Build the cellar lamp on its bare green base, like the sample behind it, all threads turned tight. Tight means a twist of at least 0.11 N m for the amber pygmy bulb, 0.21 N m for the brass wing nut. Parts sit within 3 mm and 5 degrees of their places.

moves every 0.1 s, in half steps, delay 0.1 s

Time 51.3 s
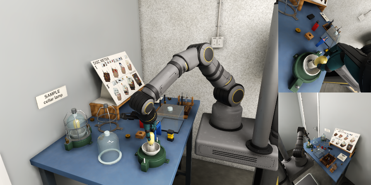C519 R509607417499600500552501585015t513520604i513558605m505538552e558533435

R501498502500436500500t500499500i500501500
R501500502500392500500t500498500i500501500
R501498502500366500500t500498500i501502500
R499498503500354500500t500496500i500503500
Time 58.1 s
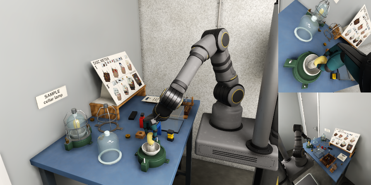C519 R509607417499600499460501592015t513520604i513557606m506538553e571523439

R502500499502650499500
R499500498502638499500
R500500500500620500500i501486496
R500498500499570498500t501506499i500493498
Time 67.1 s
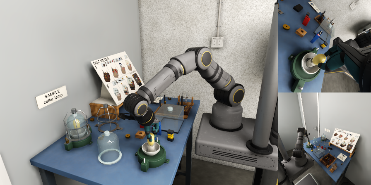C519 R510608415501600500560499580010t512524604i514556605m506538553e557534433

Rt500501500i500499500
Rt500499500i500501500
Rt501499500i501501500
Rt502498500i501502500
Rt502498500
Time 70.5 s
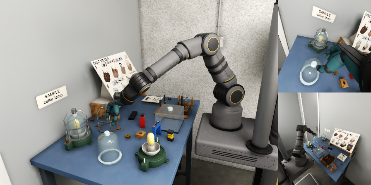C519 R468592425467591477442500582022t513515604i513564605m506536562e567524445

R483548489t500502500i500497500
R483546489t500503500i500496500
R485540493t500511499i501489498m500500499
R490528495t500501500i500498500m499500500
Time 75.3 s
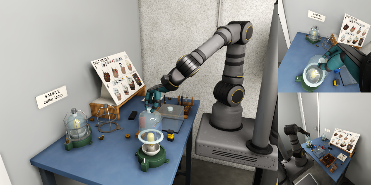C519 R509580417467591477442500582009t513524604i513553605m506538553e603514451

R499542503
R501532502
R501518502
R501510502
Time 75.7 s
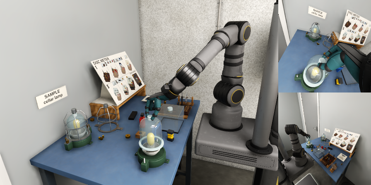C519 R509586417467591477442500582009t513524604i513553605m506538553e600514451

hold
hold
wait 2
R497500503497500499500
hold
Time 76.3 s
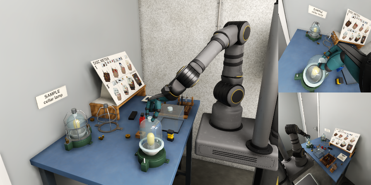C519 R509586417467591477442500582009t513524604i513553605m506538553e600514451

R495502504
R495504504497500499500
R496506506495500498500
R496510508494500496500
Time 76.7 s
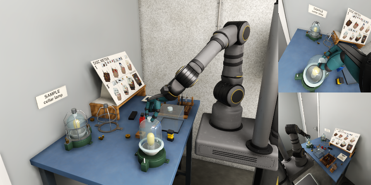C519 R508587417467591475442501582009t513524604i513553605m506538553e600514450

R495512510494500496500
R495512510494500496500
R495512508494500496500
R496512506
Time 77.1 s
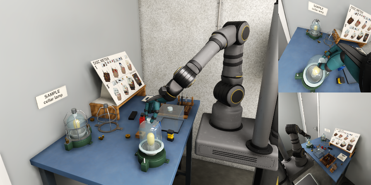C519 R508589418470591473442505581009t513524604i513553605m506538553e599514451

R499512504495500498500
R501512502497500499500
R500512500
R500512500
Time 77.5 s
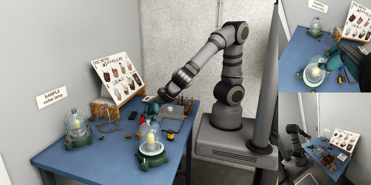C519 R508591418471591471442508581009t513524604i513553605m506538553e598514450

R500512500
R503512501
R501510502
R499508504
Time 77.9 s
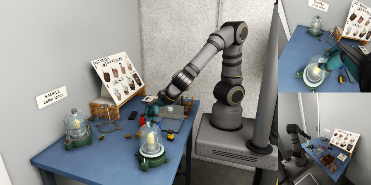C519 R508593418471591471442508581009t513524604i513553605m506538553e597514450

R496506506
R496504508
R495502508
R496502508501500502500
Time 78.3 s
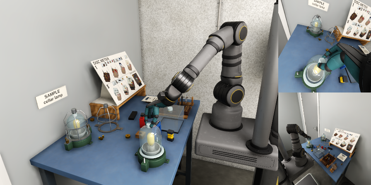C519 R507594419471591471442508581009t513524604i513553605m506538553e597514450

R499502503503500503500
R503504497508500504500
R507502491508500505500
R509502488508500505500
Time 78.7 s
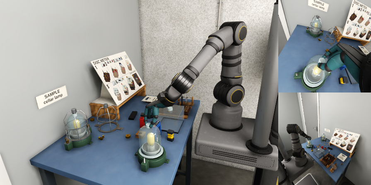C519 R507595419469591473442505582009t513524604i513553605m506538553e596514450

R509500490506500506500
R506502494
R503504497
hold
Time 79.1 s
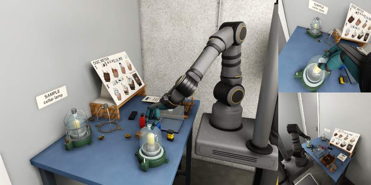C519 R509595417467591476442500582009t513524604i513553605m506538553e596514449

hold
R501500502
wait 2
Rt500506499i501495499
Rt500501500i500499500
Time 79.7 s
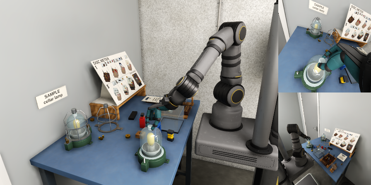C519 R509595417467591476442500582011t513522604i513555605m506538553e595514449

Rt500499500i500501500
Rt500498500i500502500
hold
Rt500499500
Ri500501500
Rt500499500
Ri500501500
hold
Ri500501500
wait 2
R507478508t500494500i499506500m500500501
R509458518t500495500i500505500m500499503
R496438542502496499500t500492500i500508500m500499506
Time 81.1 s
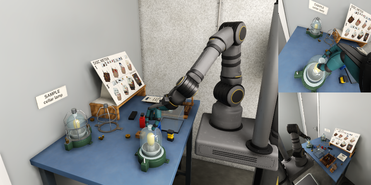C519 R509594417467591476442500582017t513519604i512559605m506538553e598514450

R475434565501492497500t500496500m500499506
R446438586503488497500m500500505
R428444601503484497500m499500504
R417448607505482496500
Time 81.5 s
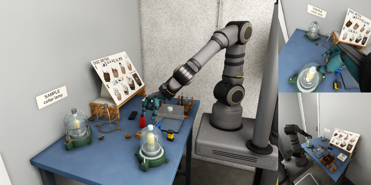C519 R505584427469592476439500579024t513514604i513565605m506536560e603514452

R412452611505482496500
R411460613505482496500
R410468616505480496500
R408480616506480498500
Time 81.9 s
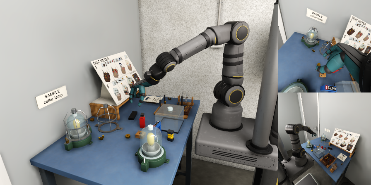C519 R491577444474593475431501572025t513513604i513566605m505536562e596514453

R408492616506480498500
R408508616506480498500
R410520616506480498500
R409530614506480498500
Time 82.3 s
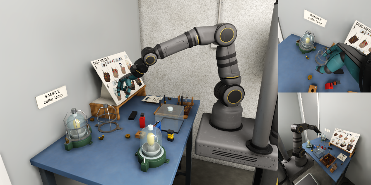C519 R477576462479594475424501564025t513513604i513566605m505536562e582516455

R412538611506482498500
R414542608506482498500
R420544601504482499500
R433538586504484499500
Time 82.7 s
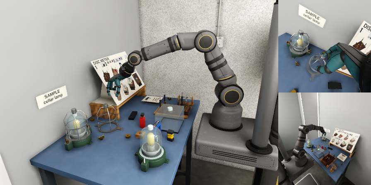C519 R462582480483596476417500556025t513513604i513566605m505536562e566524462

R449530565502488499500
R469518539
hold
hold
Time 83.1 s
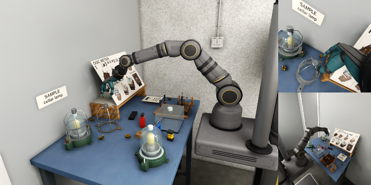C519 R454587490486596476414500551025t513513604i513566605m505536562e559531468

hold
R501498502
hold
R499508498
R498524494
R494540489
